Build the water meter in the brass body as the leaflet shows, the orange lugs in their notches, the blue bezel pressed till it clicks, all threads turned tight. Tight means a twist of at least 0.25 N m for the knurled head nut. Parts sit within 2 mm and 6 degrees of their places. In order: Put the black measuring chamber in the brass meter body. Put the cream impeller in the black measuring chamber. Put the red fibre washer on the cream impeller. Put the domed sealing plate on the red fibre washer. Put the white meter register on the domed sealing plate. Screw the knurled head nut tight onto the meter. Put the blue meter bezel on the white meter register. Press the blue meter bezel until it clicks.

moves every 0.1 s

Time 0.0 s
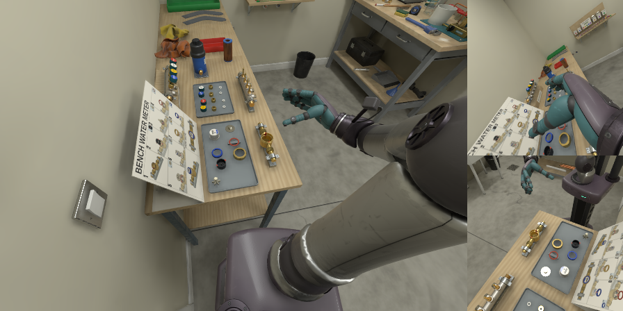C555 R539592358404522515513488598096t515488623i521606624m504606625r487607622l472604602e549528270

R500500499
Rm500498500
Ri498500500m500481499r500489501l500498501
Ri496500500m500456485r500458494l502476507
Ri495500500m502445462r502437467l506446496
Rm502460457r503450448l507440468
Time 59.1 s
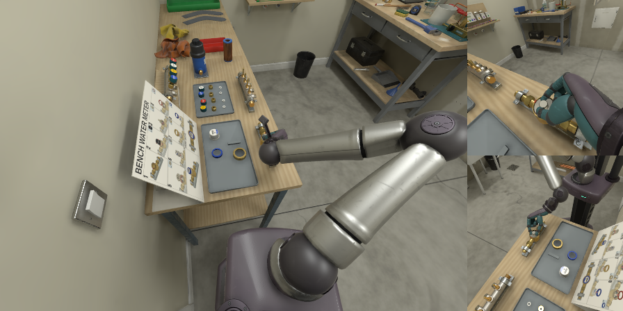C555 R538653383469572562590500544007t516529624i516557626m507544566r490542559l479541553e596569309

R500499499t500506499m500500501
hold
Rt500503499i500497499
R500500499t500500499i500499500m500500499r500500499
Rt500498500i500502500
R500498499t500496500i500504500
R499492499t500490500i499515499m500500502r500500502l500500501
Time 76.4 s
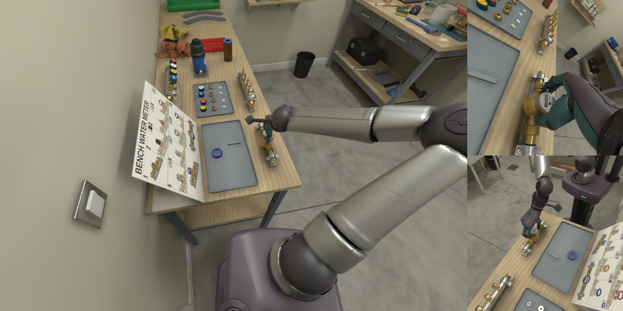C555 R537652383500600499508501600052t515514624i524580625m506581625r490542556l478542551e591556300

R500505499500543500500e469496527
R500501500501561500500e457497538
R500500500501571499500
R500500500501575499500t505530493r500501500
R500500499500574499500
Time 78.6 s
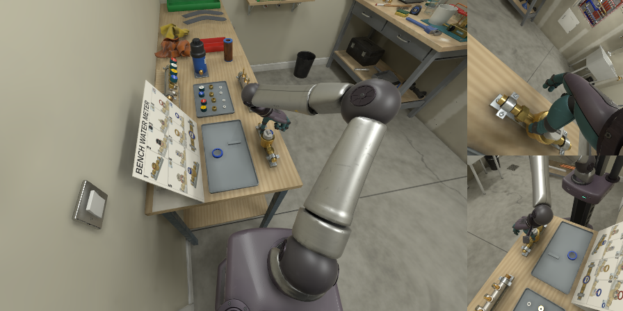C555 R546654392502600491596501527083t520495624i524593625m506593625r490540563l478540557e570564325

R536503487505500511500t495509501r500500502
R527501473509500509500t491508500r500500502l500500502
R515501464511499505500t487505500r500500502
R498499461512499500500t486500499
R484498465511499495500t490495499
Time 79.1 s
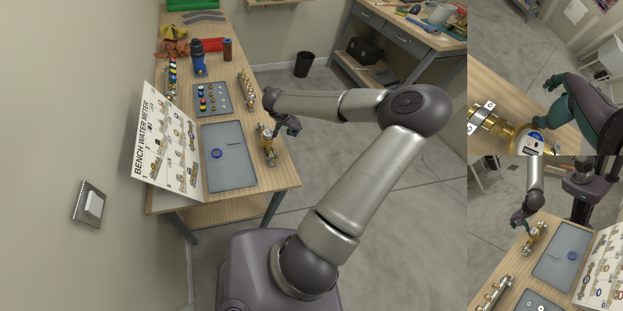C555 R555654385491600502596508526067t514511625i524593625m506593625r490540566l478539559e580558313

R472496476508499491500t494491499l501500500
R465495488505500488500t498488499
R465495503500500488500t503488500
R469496514495501489500t507489500
R478497524491501492500t512493501
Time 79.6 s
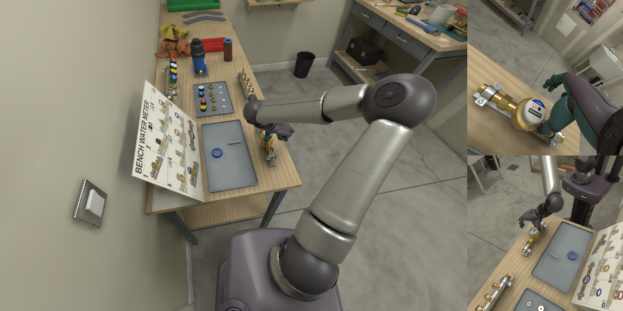C555 R545653381505600507596493527081t502497622i524593625m506593625r490540566l479539559e571556318

R489499530489501496500t515499501
R503501531488501501500t515503502
R516503528489501505500t511506501
R527504519492501510500t506508501
R534503510497501512500t501509501e532507491
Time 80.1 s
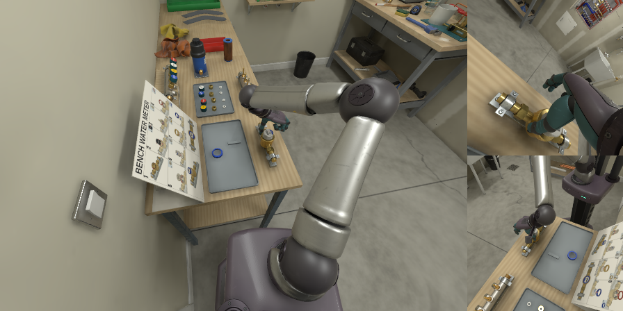C555 R545654391504600492596498527082t522496624i524593625m506593625r490540566l479539559e569563325

R535503495502501512500t497508501e538498478
R533502483507500511500t494507501
R522501471510500507500t492505501
R509500463512500503500t490502500
R492498463512500498500t488498499
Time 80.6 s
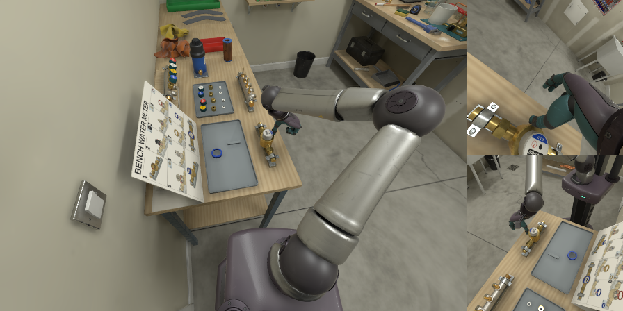C555 R555654387492600500596508526068t521510625i524593625m506593625r490540566l479539559e580559315

R478497468511500494500t489493499
R468496480507499490500t492488499
R463495493503499488500t498485499
R466495507498500488500t503485499
R471496517494501490500t509488500
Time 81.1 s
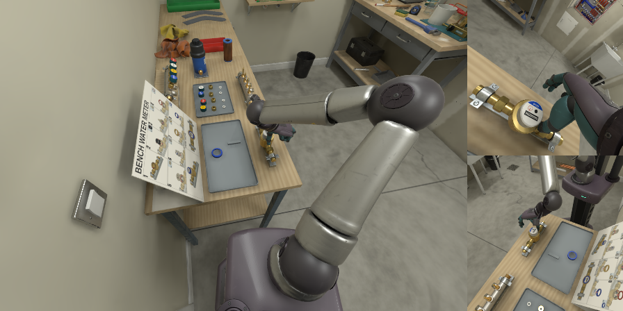C555 R546653380503600508596495527078t502500623i524593625m506593625r490540566l479539559e572555316

R481497517494501493500t513494501
Rt514499501
Rt512503501
Rt509505501
Rt506507501
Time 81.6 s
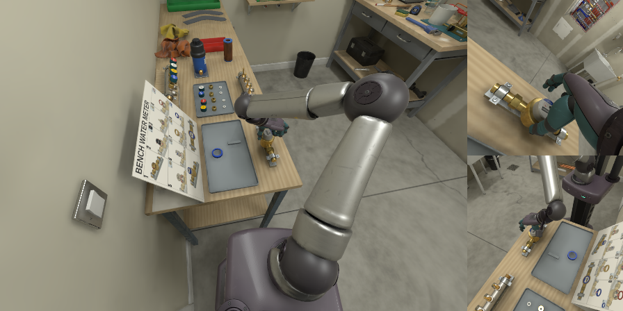C555 R541653384509600502596490527084t518494623i524593625m506593625r490540566l479539559e567558322

Rt503508501
Rt501508501
Rt499509501
R502499500t498510501
R503500508497501500500t497511501
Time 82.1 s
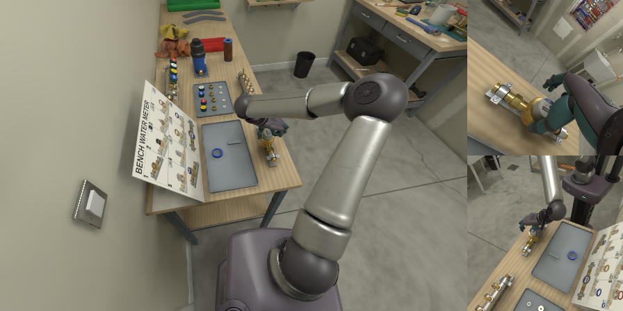C555 R541653384509600502596490527082t519496624i524593625m506593625r490540566l479539559e567559322

R505500518493501501500t497512501
R513502525490501504500t498512501
R522503526490501507500t498513501
R531503517494501510500t497514501
R536503506498500512500t495514501
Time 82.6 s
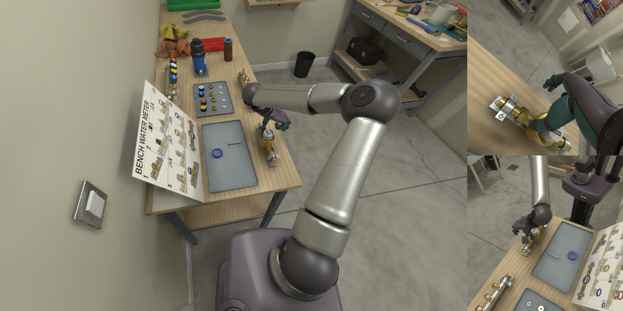C555 R546654392502600491597501526075t521503625i524593625m506593625r490540566l479539559e569564325

R536503491503500512500t493511500
R531502479507500510500t491505500
R519501469510500507500t491500500e527481465
R506499464512500503500t494495500e516478467
R491497466512500498500t498493500
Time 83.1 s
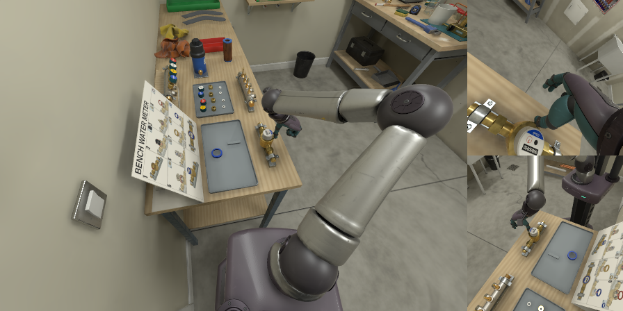C555 R555655385491600502596508526066t513512625i524593625m506593625r490540566l479539559e580559314

R479496472510500493500t499491499
R469495483507500490500t500488499
R464495495502500488500t503486499
R459498506496500493500t506486499
R457501514491500499500t511488500
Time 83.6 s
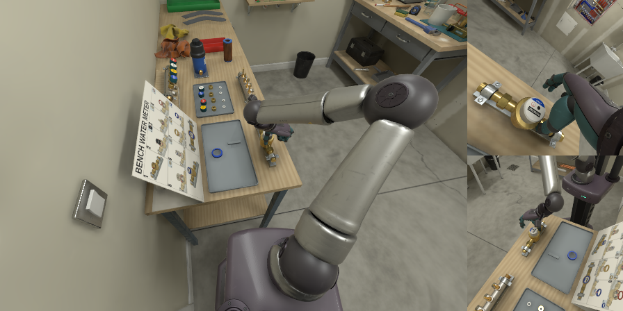C555 R544653381503600507596496527080t507497623i524593625m506593625r490540566l479539559e572555316

R467502513491501503500t513494500
R481502507t508500500
Rt501505501
R498499499t498506501
hold
